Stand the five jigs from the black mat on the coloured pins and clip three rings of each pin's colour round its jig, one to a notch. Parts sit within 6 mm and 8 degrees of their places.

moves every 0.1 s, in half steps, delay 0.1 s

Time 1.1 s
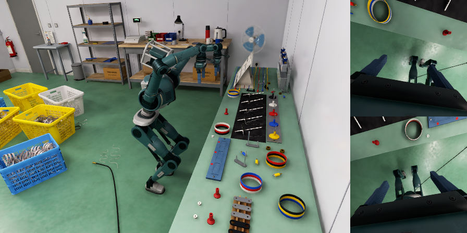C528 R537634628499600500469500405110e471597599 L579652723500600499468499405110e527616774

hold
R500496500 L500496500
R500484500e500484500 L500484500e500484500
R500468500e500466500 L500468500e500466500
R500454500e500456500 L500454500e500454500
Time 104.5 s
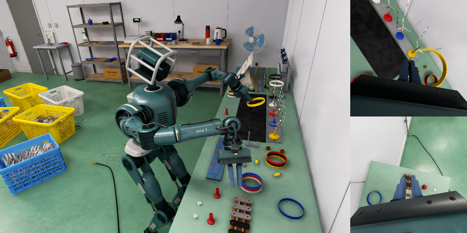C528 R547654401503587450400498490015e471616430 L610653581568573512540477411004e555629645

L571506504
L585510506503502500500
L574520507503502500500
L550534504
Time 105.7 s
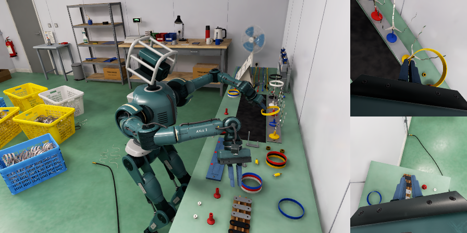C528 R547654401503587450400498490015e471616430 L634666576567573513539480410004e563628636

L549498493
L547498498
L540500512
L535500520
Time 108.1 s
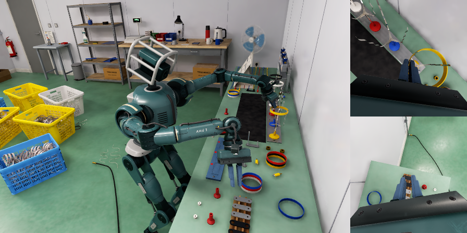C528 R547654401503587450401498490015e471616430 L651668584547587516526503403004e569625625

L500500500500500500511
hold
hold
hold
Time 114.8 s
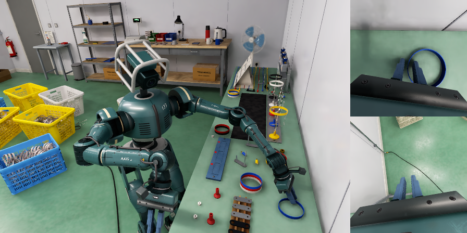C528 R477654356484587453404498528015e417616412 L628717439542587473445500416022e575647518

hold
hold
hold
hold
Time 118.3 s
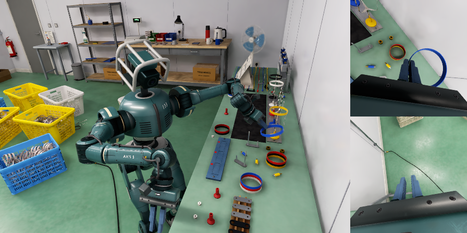C528 R478654360485587453404498528015e418616415 L607653501568573504530477407004e580625571

B476523506
B472526507
B468530508
B465533508
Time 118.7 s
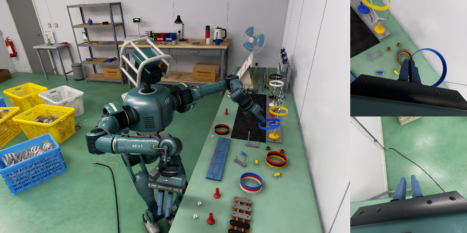C528 R484654375485587453403498526015e423616428 L610653519568573505531477408004e581625587

B463535509
B461536510
B459538510
B458539510
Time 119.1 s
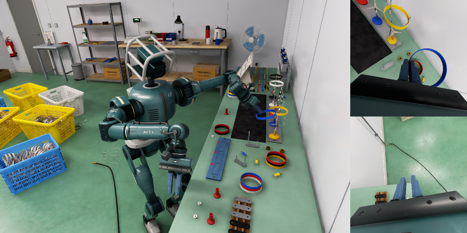C528 R491654398487587452403498523015e429616448 L614653544568573507534477409004e583625611

B458539511
B459538511
B459538510
B460537509
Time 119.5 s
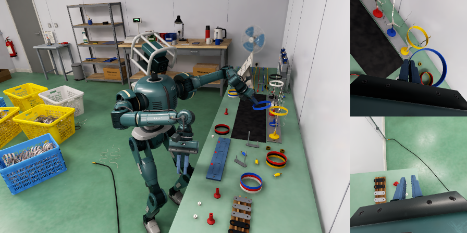C528 R499654423488587452402498520015e435616471 L617653573567573509536477410004e584625639

B462535509
B465533509
B468531509
B472527507
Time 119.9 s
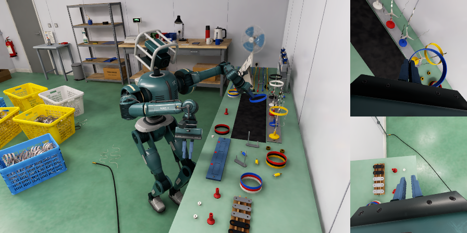C528 R505654445489587451402498518015e440616492 L619653598567573510539477411004e584625664

B475523506
B479520505
B483516505
B488511503
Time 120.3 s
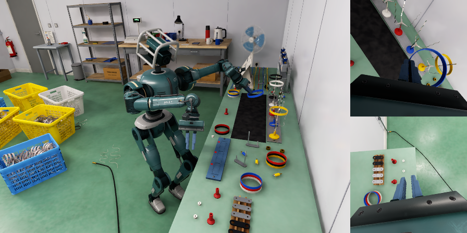C528 R509654460490587451401498516015e443616506 L620653615567573511540477411004e584625681

L500500497 B493507502
hold
hold
hold
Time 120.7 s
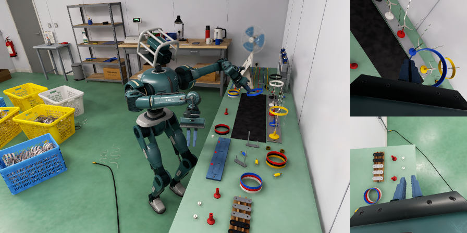C528 R510654464491587451401498516015e444616511 L620653620567573512541477412004e584625687

hold
hold
hold
hold
L521500503
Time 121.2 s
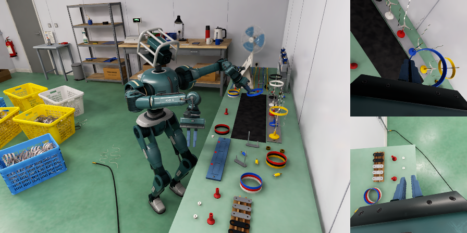C528 R510654463491587451401498516015e444616511 L620653619567573512541477412004e584625687

L546500506
L576502508502500501500
L591504508
L587514507
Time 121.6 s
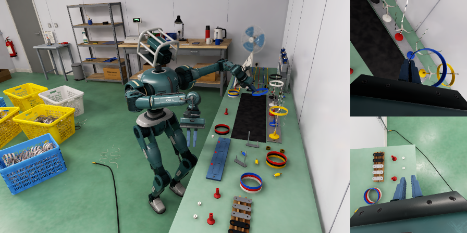C528 R510654464491587451401498516015e444616511 L632654621566574513541478412004e584625687

L565526504501500498500
L537542500
L514554496500500500500
L502548486
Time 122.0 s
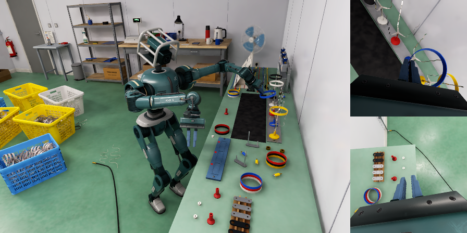C528 R510654464491587451401498516015e444616511 L643660621566574513541479411004e585627685

L503534476e507494477
L514516469e509492468
L528504474e508492470
L541502483
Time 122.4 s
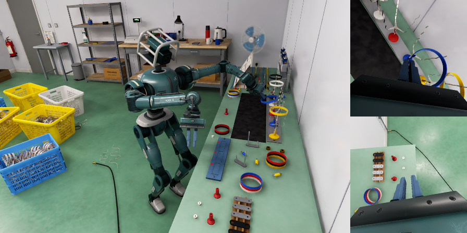C528 R510654463491587451401498516015e444616511 L645666616566574513542479412004e586627681

L550498488
L552498492
L548498497
L540498509
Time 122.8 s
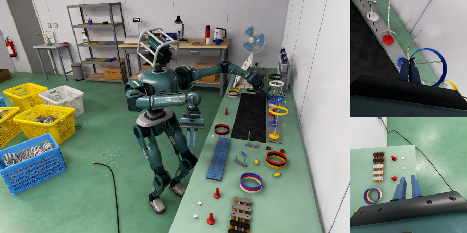C528 R510654464491587451401498516015e444616511 L654666614566574513542479412004e588627675

L534498519
L535498518
L536500508
L534500498502500504500
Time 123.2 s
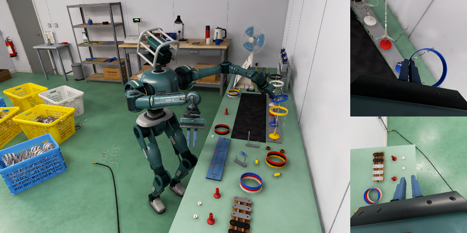C528 R510654464491587451401498516015e444616511 L663666617566574513542479412004e588627674

L530500497505500510500
L518498497510500519500
L508500499515500529500
L500500500515502532500
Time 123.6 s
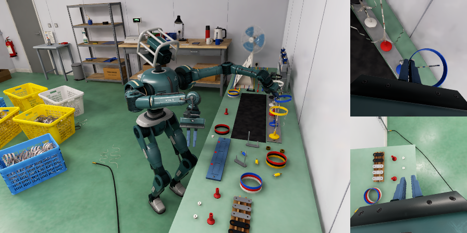C528 R510654464491587451401498516015e444616511 L668666617558580517544488411004e589626667

L495500503513504527500
L491500513508508518500
L486500522503510508500
L485500527500512503500
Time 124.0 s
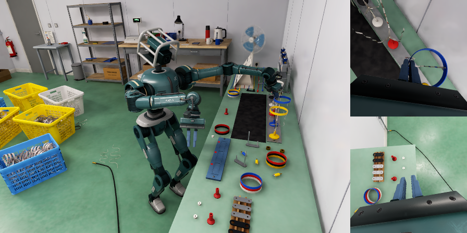C528 R510654463491587451401498516015e444616511 L667666619544587522540502409004e589625659

L483502525500514500500e496496553
L488506519500514500500
L491508513500512500500
L498510509502508501500
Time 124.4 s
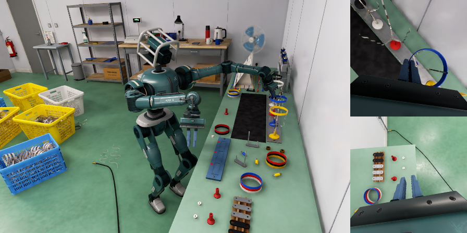C528 R510654464491587451401498516015e444616511 L664666623546587517531502405004e589625669

L500508503500506500500
L503506500
hold
L500500500
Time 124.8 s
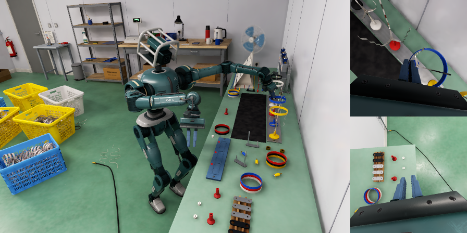C528 R510654464491587451401498516015e444616511 L664668624547587516528502404004e588626671

hold
L500500500500500500511
hold
L500500500
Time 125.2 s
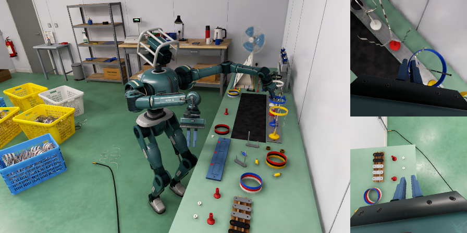C528 R510654464491587451401498516015e444616511 L664668624547587516528502404013e588626671

hold
L500496500
L500484500
L500468500
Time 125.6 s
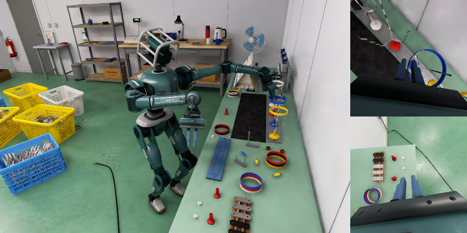C528 R510654464491587451401498516015e444616511 L664667624547587516528502404015e588626671

L500446500
L500434500
L501438498
L501456498
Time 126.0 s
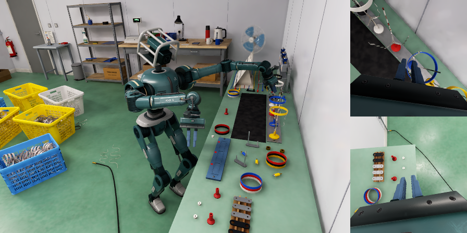C528 R510654464491587451401498516015e444616511 L664656624547587515528502404015e588623670

L500478500
L500492500
hold
hold
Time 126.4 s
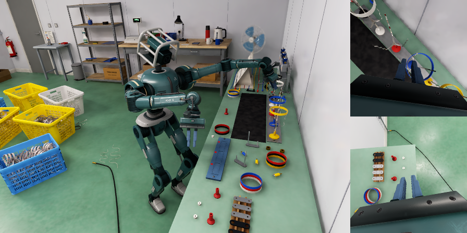C528 R510654464491587451401498516015e444616511 L664652624547587515528502404015e588621668

B501500499
B510500493
B525501482
B540501471
B549501464
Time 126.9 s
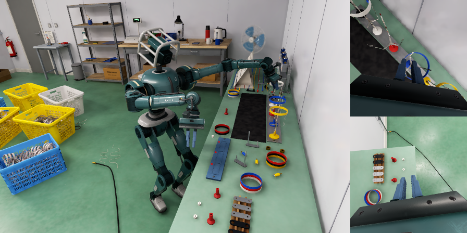C528 R509653462490587451401498517015e444616508 L665651620547587515527502404015e592621663

B548501465
B538501472
B521501484
hold
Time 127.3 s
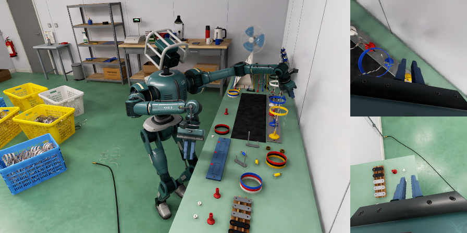C528 R505655441485587453404498527015e445616496 L677652582548587510516502401015e607621635

hold
L499498504500500500500
hold
hold
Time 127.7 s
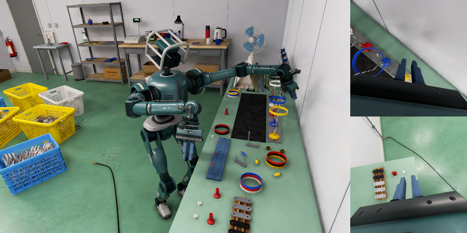C528 R505654440485587453404498528015e445616496 L677652580548587510516502401015e608621633

hold
L498500499500502500507
L489500482500506500500
L476500463500512500500
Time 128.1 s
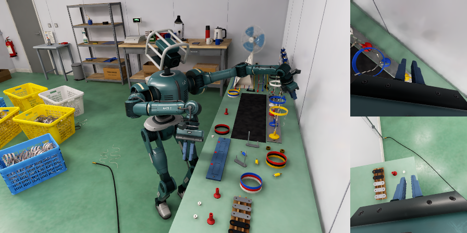C528 R505654440484587453404498528015e445616496 L677652580548587510515502401016e608621633

L459500437500522500500
L448502417497530500500
L442504409497534500500
L442508409500534500500e497494470
